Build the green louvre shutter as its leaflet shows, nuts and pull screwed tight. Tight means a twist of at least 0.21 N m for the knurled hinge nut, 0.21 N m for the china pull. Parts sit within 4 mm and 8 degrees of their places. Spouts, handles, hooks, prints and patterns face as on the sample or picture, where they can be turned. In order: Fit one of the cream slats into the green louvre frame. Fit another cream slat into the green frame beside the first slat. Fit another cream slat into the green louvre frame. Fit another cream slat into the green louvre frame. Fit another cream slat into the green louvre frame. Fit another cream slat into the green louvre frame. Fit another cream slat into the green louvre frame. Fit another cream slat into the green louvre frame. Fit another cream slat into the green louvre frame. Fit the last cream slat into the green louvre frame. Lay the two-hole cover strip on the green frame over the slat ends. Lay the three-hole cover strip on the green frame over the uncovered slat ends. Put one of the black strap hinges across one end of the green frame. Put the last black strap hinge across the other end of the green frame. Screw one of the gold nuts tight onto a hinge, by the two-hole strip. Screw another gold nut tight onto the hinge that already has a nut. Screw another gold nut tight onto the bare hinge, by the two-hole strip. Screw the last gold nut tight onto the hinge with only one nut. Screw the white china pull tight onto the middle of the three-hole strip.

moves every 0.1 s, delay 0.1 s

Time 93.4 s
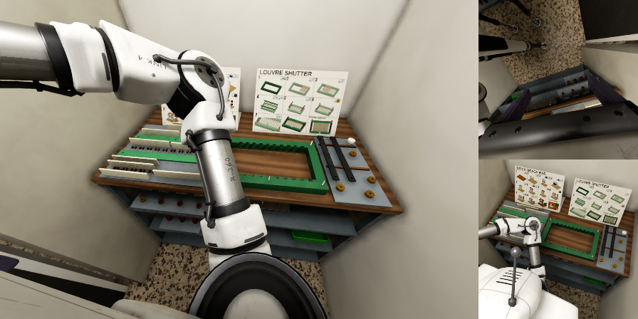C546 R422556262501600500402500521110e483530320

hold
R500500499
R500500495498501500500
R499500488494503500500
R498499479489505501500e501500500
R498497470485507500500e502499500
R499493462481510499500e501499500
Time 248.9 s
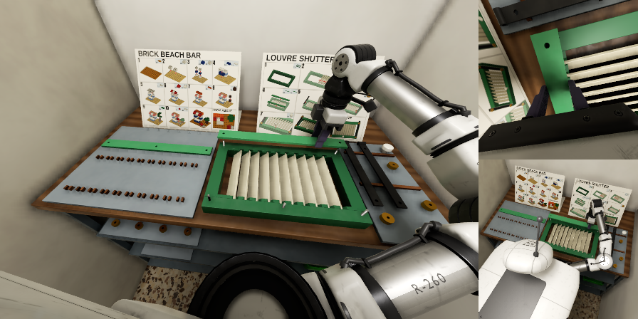C546 R563588355498600500491499400039e589552270

R500501498
R499502496500500501500
R499502495
R499502495
R499501497500500501500
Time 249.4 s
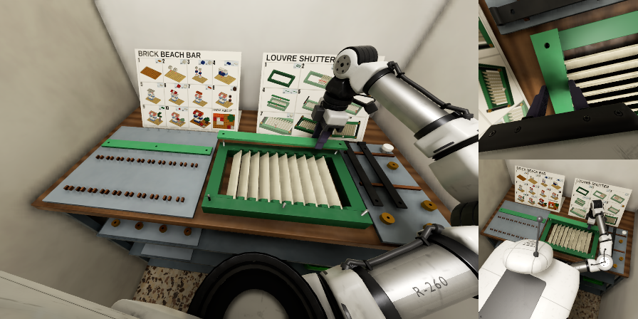C546 R563588353497600500491499400039e589553268

hold
hold
hold
R499501500
R499502500
R500504500
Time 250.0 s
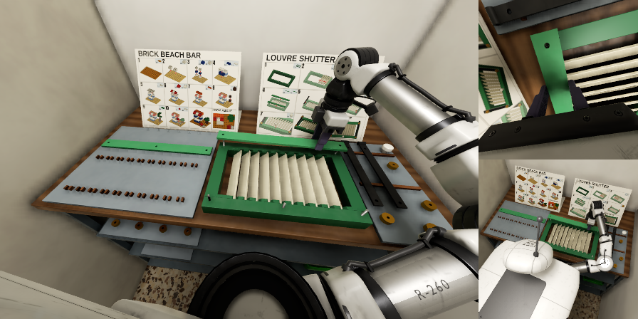C546 R563589353496600500491499400039e590553268

R500504500501499500500
R500504500
R500504500500500500500
R500505500
R500505500
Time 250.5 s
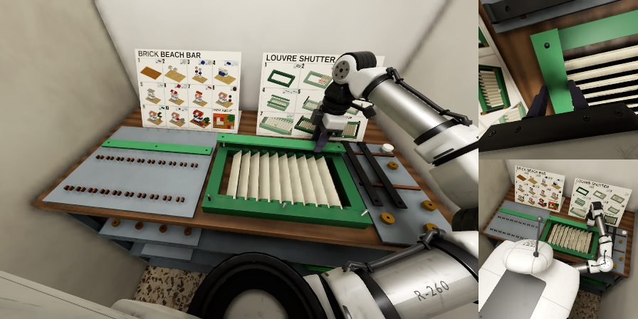C546 R563591353497600500491500400039e590554268

R500504500
R500504500
R500504500
R500504500
hold
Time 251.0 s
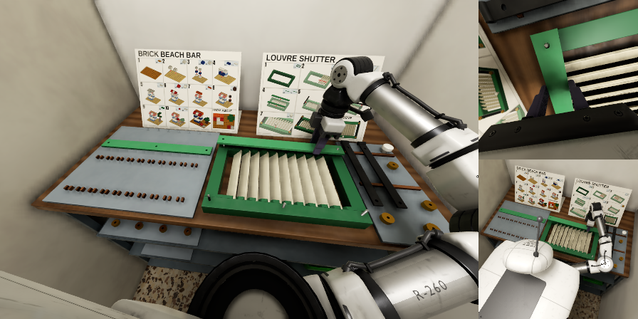C546 R563593353497600500491500400039e590555268

hold
hold
R500503500500500499500e499496499
R500506501500500498500
R500507500500500498500
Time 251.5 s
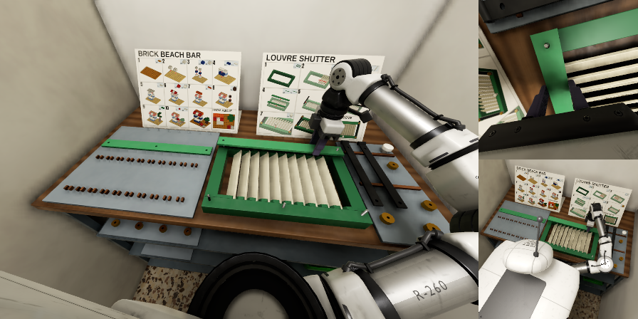C546 R563595353498600500491500400039e590555268

R500506500500500499500
R500504500
hold
hold
R500501500500500500510
R500501500500500500508
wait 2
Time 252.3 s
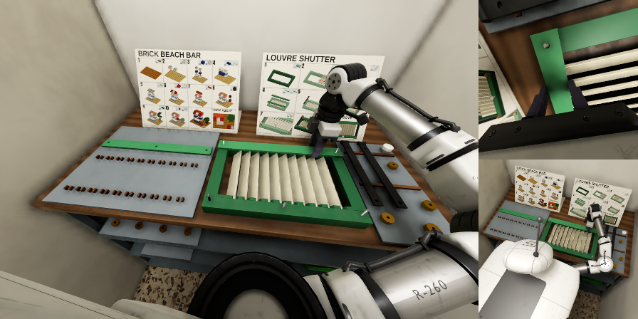C546 R563597353499600500491500400039e590555268

hold
hold
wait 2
R500493500
R499486500
R491479501
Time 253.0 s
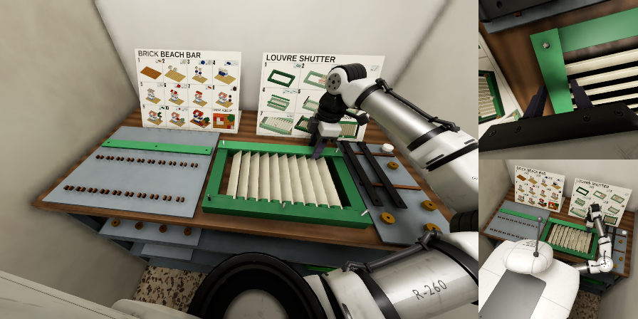C546 R563596353499600500491500400047e590555268

R481477502
R463478504e490482515
R448482504e487481520
R437488505e485483526
R434494506e483486530
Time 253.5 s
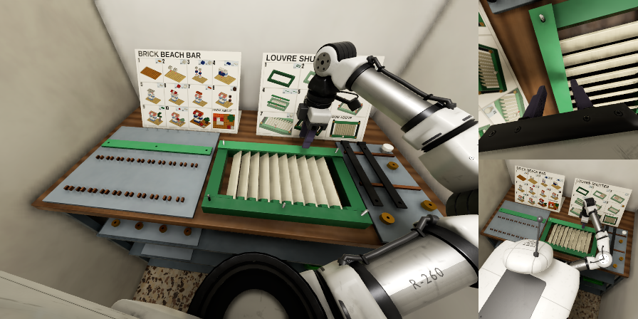C546 R547585354500600500491500400047e585547276

R433498506500500500500e481487532
R433500506e478488534
R433500506e475490536
R433500506e474502543
R433500506e471505544
